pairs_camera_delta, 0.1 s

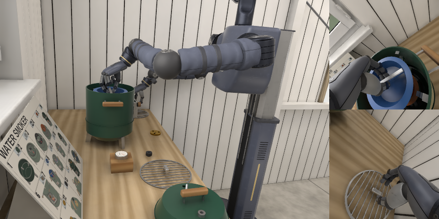R -181 -31 1520, -8 95 29, -96 1 -29, 34, tips 15 22 124, 23 72 125, 6 72 125, -10 40 66, -21 39 60. L -238 -84 1068, -9 95 30, 95 -1 32, 7, tips 15 -36 124, 23 -57 125, 6 -58 125, -10 -43 56, -22 -41 51. Base. Camera 1251, 8 -95 -30

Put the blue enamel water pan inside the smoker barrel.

R: position x=+0 y=+0 z=+0 grip=+1 thumb thumb_x=+0 thumb_y=-1 thumb_z=+0 index index_x=+0 index_y=+0 index_z=+0 middle middle_x=+0 middle_y=+0 middle_z=+0 ring ring_x=+0 ring_y=-1 ring_z=+0 little little_x=+1 little_y=+0 little_z=+0 | L: position x=-2 y=+30 z=+10 grip=-7 thumb thumb_x=+1 thumb_y=-18 thumb_z=-6 index index_x=-1 index_y=+9 index_z=-3 middle middle_x=-1 middle_y=+9 middle_z=-4 ring ring_x=+0 ring_y=+1 ring_z=+0 little little_x=+0 little_y=+0 little_z=+0 | base forward=+0 left=+0 turn_left=+0.0
